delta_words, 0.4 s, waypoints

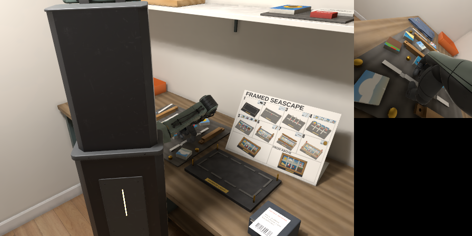R 22 760 1178, 1 100 0, -71 0 71, 11, tips 22 35 129, 23 78 131, 8 52 90, -13 48 80. Base. Camera 782, -1 47 88, 100 3 0

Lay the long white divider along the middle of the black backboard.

R down 9 away 1 tipaway 0 open 1t500500500i500500500m500500500r499500500 B500500500
